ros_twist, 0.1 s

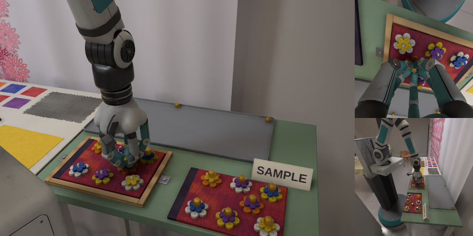R 406 91 42, 0 0 -100, 27 96 0, 12, tips 0 -14 145, 13 -5 146, 9 11 146, -9 11 146, -13 -4 146. Base. Camera 65 -366 491, 63 56 -53, 65 -76 -3

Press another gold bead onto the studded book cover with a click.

twist: {linear: {x: 0.020, y: -0.009, z: 0.065}, angular: {x: 0.00, y: 0.00, z: 0.00}}
gripper: {position: 0.016}
thumb: {thumb_x: 0.000, thumb_y: -0.024, thumb_z: -0.002}
index: {index_x: 0.011, index_y: -0.011, index_z: -0.002}
middle: {middle_x: 0.011, middle_y: 0.013, middle_z: 0.004}
ring: {ring_x: -0.011, ring_y: 0.011, ring_z: -0.004}
little: {little_x: -0.026, little_y: -0.002, little_z: 0.004}
cmd_vel: {linear: {x: 0.000, y: 0.000}, angular: {z: 0.00}}
